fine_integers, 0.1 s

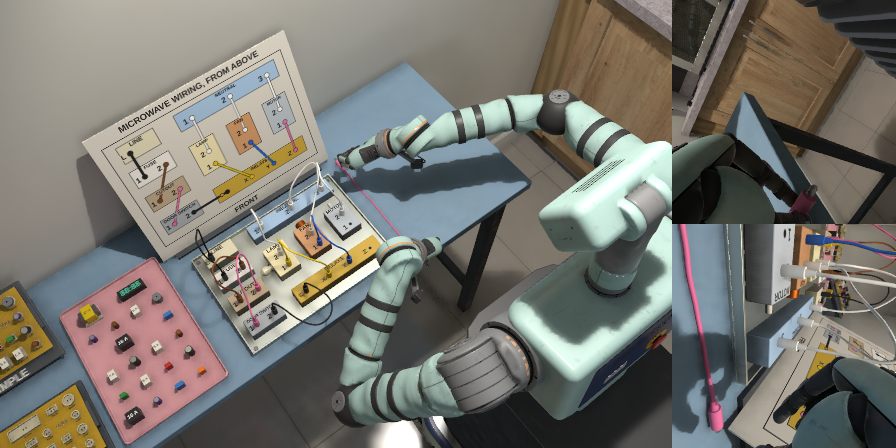R 651 72 71, 76 -1 -65, 1 100 0, 12, tips 13 22 104, 13 57 106, 6 36 62. L 360 84 16, 26 0 -96, 0 100 0, 2, tips 13 -28 105, 13 -48 106, 5 -37 56. Base. Camera -59 523 1289, 42 -23 -88, -58 -81 -6
65117,7203,7134,156,22748,-62,1231,1287,2166,10450,1299,5703,10567,567,3612,6225,35992,8433,1572,43,28758,-56,183,1288,-2848,10464,1331,-4846,10588,535,-3737,5567,0,0,0

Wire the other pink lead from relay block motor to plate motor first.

65523,7387,5673,158,22748,-62,1234,1279,2243,10450,1295,5712,10565,566,3611,6234,35990,8443,1574,46,28756,-49,0,1360,-3437,10314,1427,-4333,10467,534,-3737,5579,-1,3,1
